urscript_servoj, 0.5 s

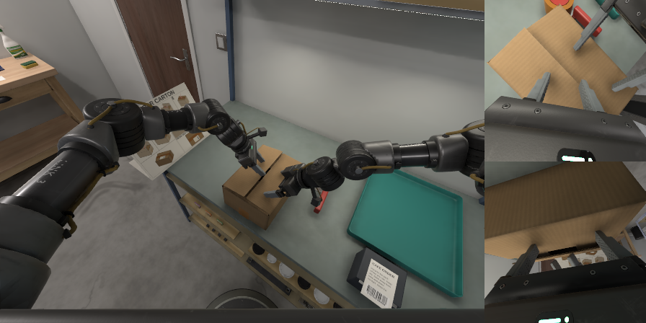R joints 84 40 -115 116 -25 -26 96, 513 -125 1001, 38 49 -78, -79 61 0, 110. L joints 83 6 -103 70 -43 15 65, 581 -74 1017, -3 -57 -82, -100 4 0, 56. Torso joints 880. Base. Head 0 49. Camera 128 1 1573, 65 0 -76, 0 -100 0
servoj([1.4665, 0.7052, -2.0041, 2.0320, -0.4432, -0.4510, 1.6743]) # right
rq_move(0) # right
servoj([1.4566, 0.1034, -1.8002, 1.2135, -0.7587, 0.2560, 1.1414]) # left
rq_move(125) # left
set_torso([0.880])
set_base([0.000, 0.000, 0.0000])
set_head([-0.0014, 0.8609])

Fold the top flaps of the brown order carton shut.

servoj([1.4631, 0.7052, -2.0072, 2.0228, -0.4479, -0.4423, 1.6799]) # right
servoj([1.4096, 0.0611, -1.8047, 1.1933, -0.7412, 0.2131, 1.1389]) # left
rq_move(124) # left
set_base([0.000, 0.000, -0.0003])
